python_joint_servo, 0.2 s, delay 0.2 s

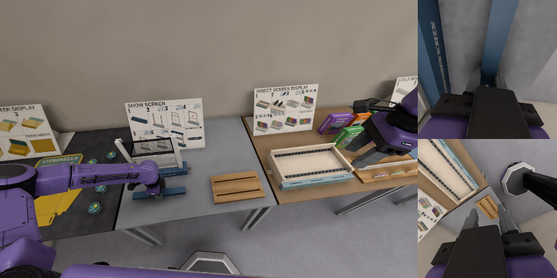R joints 151 85 52 113 58 135 -98, 401 -387 417, 1 9 -100, -98 21 1, 46. L joints 83 56 57 107 -90 -64 -4, 416 264 20, 0 1 -100, -98 -19 0, 30. Torso joints 834. Base. Camera 129 5 768, 66 4 -75, 6 -100 0
right.servo_j([2.640, 1.476, 0.915, 1.973, 1.012, 2.361, -1.708])
right.gripper.move(0.046)
left.servo_j([1.443, 0.977, 0.998, 1.859, -1.573, -1.125, -0.075])
left.gripper.move(0.030)
torso.move(0.834)
base.move(0.000, 0.000, 0.000)

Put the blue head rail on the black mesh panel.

right.servo_j([2.640, 1.475, 0.915, 1.972, 1.013, 2.360, -1.707])
left.servo_j([1.542, 1.034, 0.994, 1.946, -1.498, -1.212, -0.058])
left.gripper.move(0.000)
